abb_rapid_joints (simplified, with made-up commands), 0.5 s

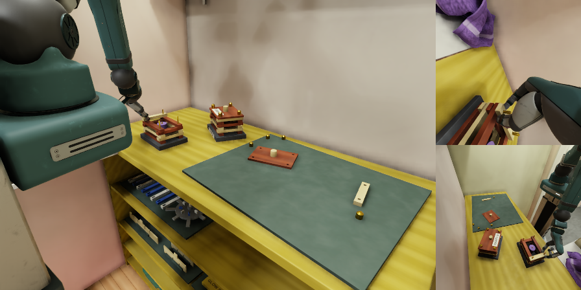R joints -41 50 113 -31 -46, 505 364 98, 52 -12 -84, 24 97 1, 8, tips 16 30 125, 16 59 126, 7 45 63. Torso joints 756. Base. Camera -106 -461 424, 72 55 -42, 60 -80 -1
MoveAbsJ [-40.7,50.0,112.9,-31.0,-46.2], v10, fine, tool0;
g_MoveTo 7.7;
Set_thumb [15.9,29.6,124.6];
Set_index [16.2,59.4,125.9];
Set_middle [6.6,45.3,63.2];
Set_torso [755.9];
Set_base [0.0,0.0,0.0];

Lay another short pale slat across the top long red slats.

g_MoveTo 24.3;
Set_thumb [15.7,18.3,123.8];
Set_index [15.5,72.5,125.2];
Set_middle [6.6,44.8,67.2];
